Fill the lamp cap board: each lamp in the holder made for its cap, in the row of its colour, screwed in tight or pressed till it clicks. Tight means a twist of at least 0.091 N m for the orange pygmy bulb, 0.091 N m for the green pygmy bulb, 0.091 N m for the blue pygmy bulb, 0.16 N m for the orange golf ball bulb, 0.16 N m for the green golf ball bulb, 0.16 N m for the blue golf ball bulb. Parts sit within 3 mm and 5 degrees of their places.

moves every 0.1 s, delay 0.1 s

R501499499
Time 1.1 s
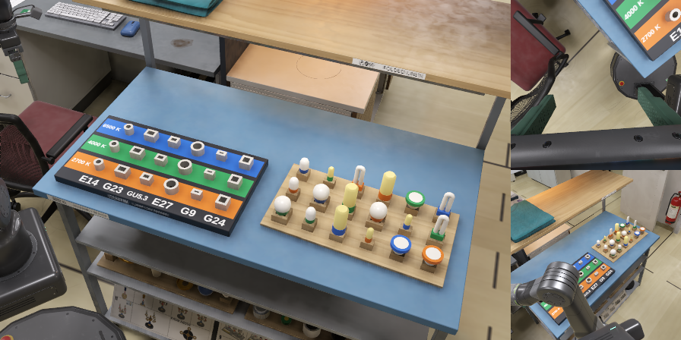C546 R338724556500600500551500414110e340630471

B501497502
R500500499 B505489508
B510478516
B515467523
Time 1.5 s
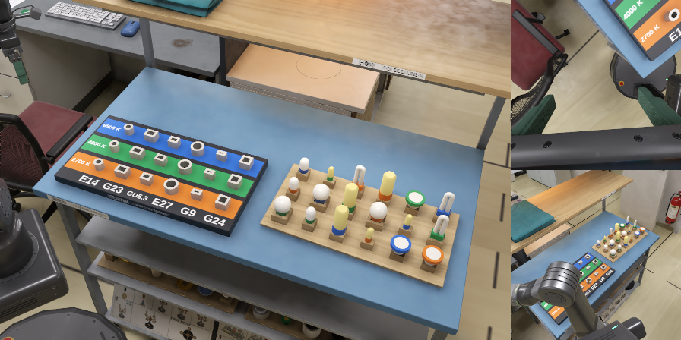C546 R338724555500600500552500415110e342630469

B519458529
B522451534
B525446538
B526443541
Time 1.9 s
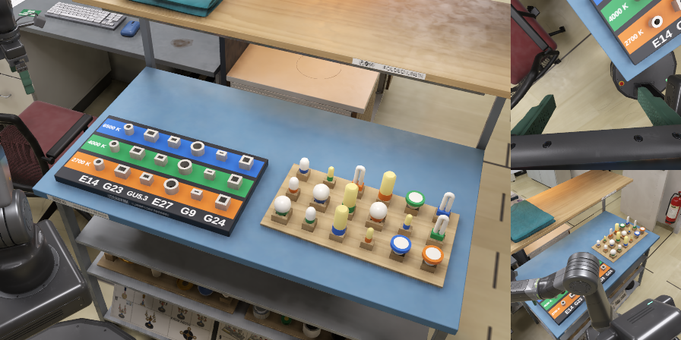C546 R345724542500600500560500420110e355630459

B527442542
B527443541
B526446538
B523451535
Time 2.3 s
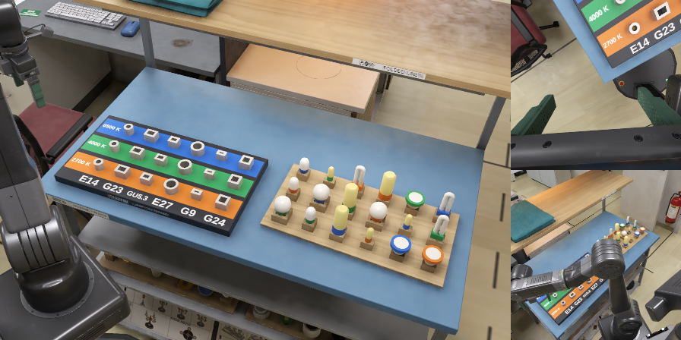C546 R355724528500600500570500428110e375630447

B519459530
B515467524
B510477516
B505488509
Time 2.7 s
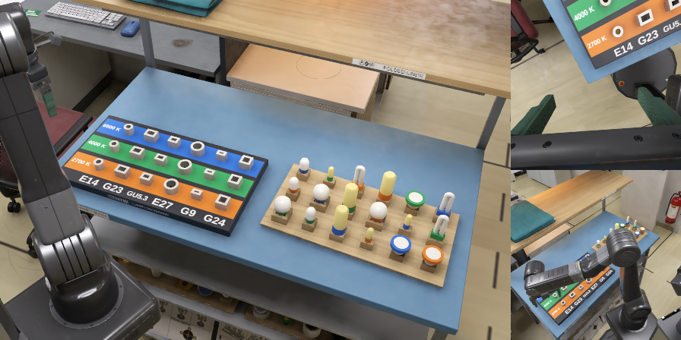C546 R363724519500600500575500434110e391630439

B501494505
B500489508
B501477517
B503464526
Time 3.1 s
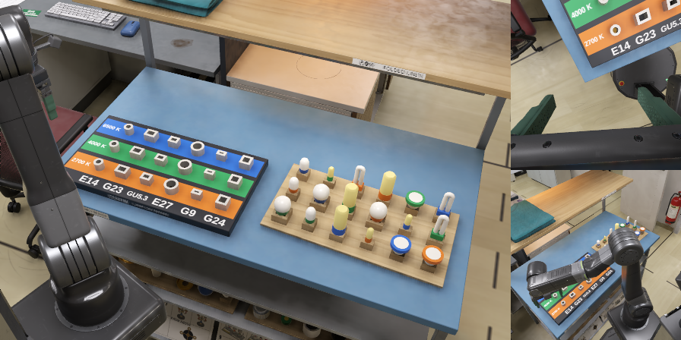C546 R363724516500600500577499436110e395630437

B504453533
B505445539
B506440544
B506438547
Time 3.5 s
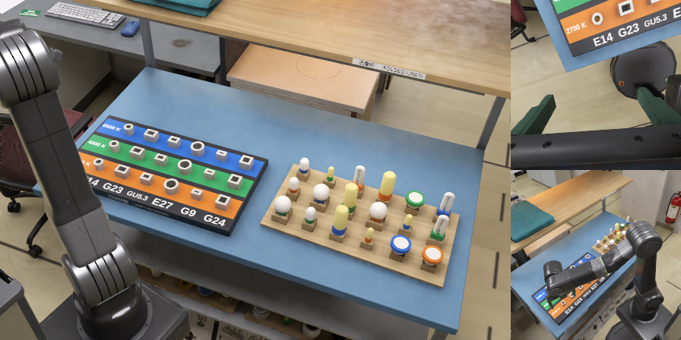C546 R370724499500600500583500445110e408630425

B506437547
B506439545
B506443542
B505450537
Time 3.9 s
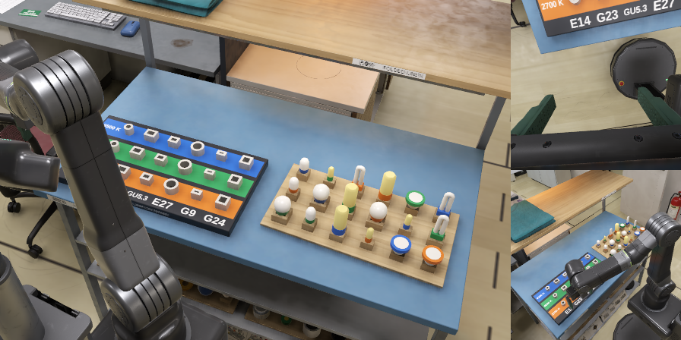C546 R379724479500600500590500457110e427630412

B504459530
B502470522
B501482514
hold
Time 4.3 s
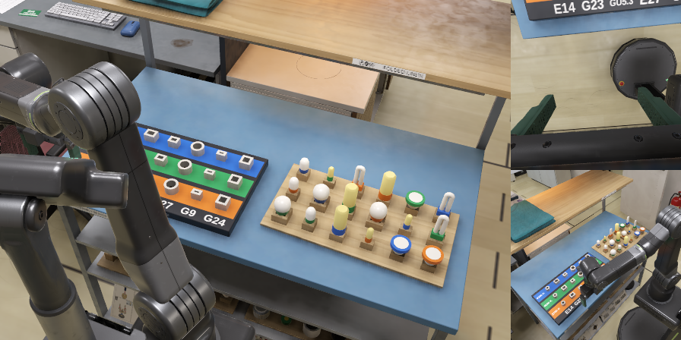C546 R387724468500600500594500465110e443630403

hold
B500500500
R501500500
Re498495502
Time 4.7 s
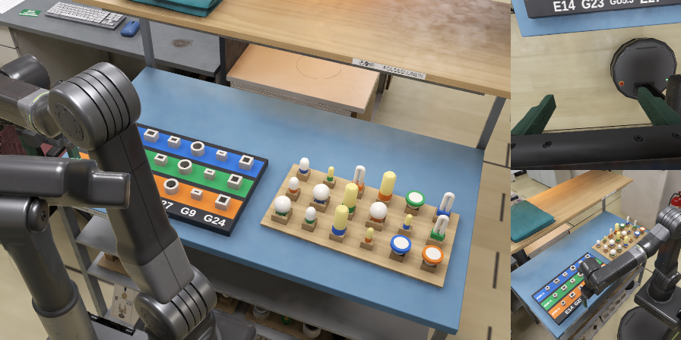C546 R386724468500600500594500465110e443630403

Re496489503
Re495486504
Re495487504
Re496488503
